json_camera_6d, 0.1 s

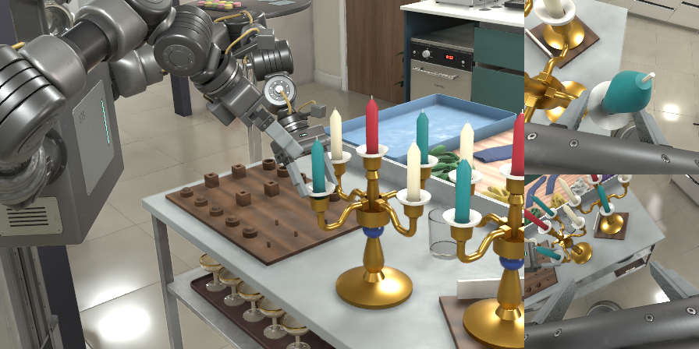R 23 -61 1085, 62 57 54, 36 41 -84, 110. L 114 25 1471, 37 91 -17, -84 26 -47, 64. Camera 889, -7 -92 -39
{"right": {"position": [0.023, -0.061, 1.085], "rotation": [0.702, -0.711, -0.047, 0.358, 0.409, -0.839], "gripper": 0.110}, "left": {"position": [0.114, 0.025, 1.471], "rotation": [0.383, -0.317, -0.868, -0.845, 0.260, -0.468], "gripper": 0.064}}

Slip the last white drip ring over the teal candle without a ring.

{"right": {"position": [0.023, -0.061, 1.085], "rotation": [0.702, -0.711, -0.047, 0.358, 0.409, -0.839], "gripper": 0.110}, "left": {"position": [0.115, 0.032, 1.474], "rotation": [0.383, -0.317, -0.868, -0.844, 0.260, -0.468], "gripper": 0.062}}
